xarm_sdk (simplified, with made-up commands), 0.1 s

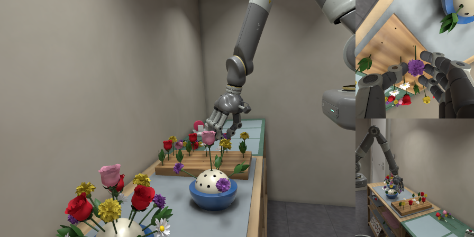R 503 -129 183, 28 -4 -96, 67 73 17, 32, tips 0 -26 175, 30 19 177, 0 29 179, -30 20 176. Base. Camera 321 837 426, 35 -92 -16, -94 -34 -9
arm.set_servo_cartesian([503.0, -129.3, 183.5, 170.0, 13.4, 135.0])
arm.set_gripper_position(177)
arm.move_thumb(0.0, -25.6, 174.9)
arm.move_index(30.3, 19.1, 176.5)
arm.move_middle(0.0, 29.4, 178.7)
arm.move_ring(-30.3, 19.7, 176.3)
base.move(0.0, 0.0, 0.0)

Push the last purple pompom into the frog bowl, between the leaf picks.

arm.set_servo_cartesian([494.1, -130.9, 189.5, 166.9, 13.0, 134.8])
arm.set_gripper_position(95)
arm.move_thumb(0.0, -17.8, 172.6)
arm.move_index(30.3, 19.0, 176.6)
arm.move_middle(0.0, 17.5, 175.4)
arm.move_ring(-30.3, 19.6, 176.3)
